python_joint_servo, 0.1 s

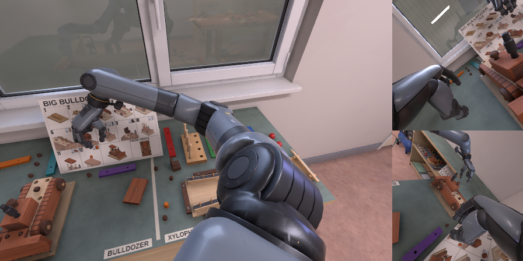R joints 42 55 -26 86 91 -78 -44, 632 -264 184, 2 -1 -100, 36 93 0, 23, tips 17 27 124, 25 67 125, 6 67 124, -13 40 67. L joints 40 23 -17 73 57 -53 -28, 742 122 126, 24 -24 -94, -68 65 -34, 35, tips 17 -11 123, 27 -81 125, 6 -44 75, -13 -41 67. Torso joints 675. Base. Head -58 42. Camera 95 -71 637, 39 -63 -67, -85 -53 0
right.servo_j([0.739, 0.966, -0.446, 1.505, 1.586, -1.357, -0.772])
right.gripper.move(0.023)
right.move_thumb(0.017, 0.027, 0.124)
right.move_index(0.025, 0.067, 0.125)
right.move_middle(0.006, 0.067, 0.124)
right.move_ring(-0.013, 0.040, 0.067)
left.servo_j([0.694, 0.396, -0.291, 1.282, 0.999, -0.930, -0.489])
left.gripper.move(0.035)
left.move_thumb(0.017, -0.011, 0.123)
left.move_index(0.027, -0.081, 0.125)
left.move_middle(0.006, -0.044, 0.075)
left.move_ring(-0.013, -0.041, 0.067)
torso.move(0.675)
base.move(0.000, 0.000, 0.000)
head.move(-1.011, 0.732)

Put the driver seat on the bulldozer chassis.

right.servo_j([0.571, 1.093, -0.342, 1.661, 1.639, -1.333, -0.730])
right.move_index(0.025, 0.066, 0.125)
left.servo_j([0.693, 0.396, -0.291, 1.283, 0.998, -0.929, -0.488])
left.move_thumb(0.017, -0.010, 0.123)
left.move_index(0.026, -0.080, 0.125)
left.move_middle(0.006, -0.043, 0.075)
